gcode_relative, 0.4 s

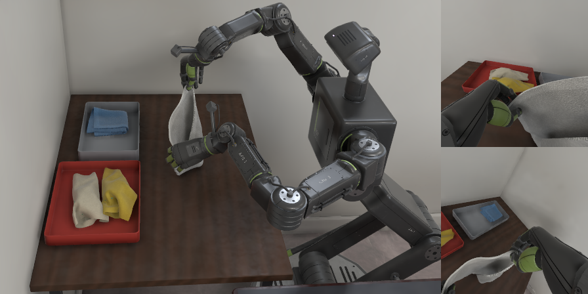R 518 -90 1108, 4 1 -100, 34 -94 0, 0, tips 15 49 121, 20 59 126, 4 56 124, -12 52 122, -27 54 109. L 561 27 937, 25 -64 -72, -93 -37 0, 0, tips 18 -41 123, 26 -56 126, 4 -53 124, -13 -49 122, -28 -51 109. Base. Camera 647 1441 1935, -13 -82 -56, -99 12 6

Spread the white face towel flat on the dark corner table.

T1 G91 G1 X-0.2 Y1.1 Z-5.0 A0.1 B-1.0 C10.1 S0.0
T2 G91 G1 X8.4 Y23.4 Z16.0 A4.8 B1.8 C-8.7 S0.0
